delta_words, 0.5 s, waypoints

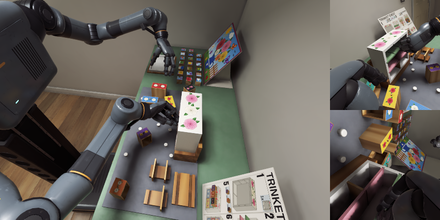R 50 537 380, 83 47 -31, 27 15 95, 0, tips 17 40 123, 24 51 125, 6 50 124, -13 41 61. L -16 479 663, -29 91 -30, -72 0 69, 96, tips 17 11 122, 28 -100 125, 6 -106 125, -13 -40 67. Base. Camera 719, 1 77 64, 100 -2 0

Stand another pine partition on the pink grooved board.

R left 32 down 18 near 27 tipaway 9 cw 20 tipleft 4 open 19t500489501i501513500m500515501r500499505 L right 0t500500500i501496498m500500500r500500500 B500500500
